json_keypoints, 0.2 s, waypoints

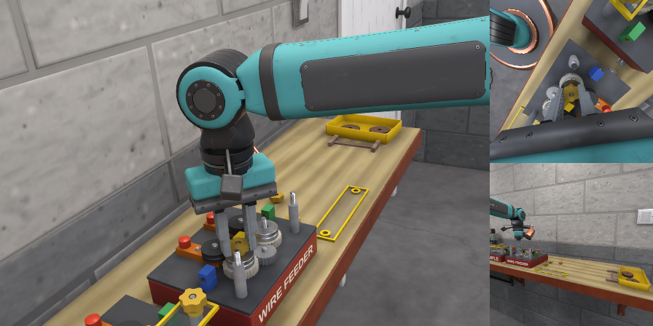R 449 44 978, 0 0 -100, 72 69 0, 26. Camera 177 509 1350, 43 -80 -42, -90 -43 -9
{"arm": {"points": [449.2, 44.1, 1098.0, 432.3, 28.3, 978.0, 465.3, 60.1, 977.9]}}

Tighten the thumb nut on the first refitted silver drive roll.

{"arm": {"points": [449.1, 44.3, 1098.1, 439.6, 42.4, 978.1, 459.6, 45.5, 978.2]}}
